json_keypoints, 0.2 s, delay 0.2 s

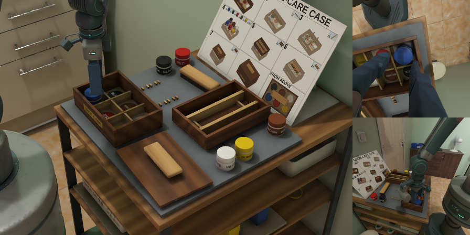R 428 -192 88, 0 0 -100, 99 16 0, 49. Base. Camera -856 -491 1035, 77 5 -64, 7 -100 0
{"arm": {"points": [427.8, -191.6, 208.1, 394.0, -197.4, 88.0, 461.9, -186.6, 88.1]}, "base": [0.0, 0.0, 0.000]}

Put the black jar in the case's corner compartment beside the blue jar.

{"arm": {"points": [446.6, -208.3, 230.5, 411.8, -218.9, 110.4, 482.2, -198.5, 110.6]}, "base": [0.1, 0.0, 0.000]}
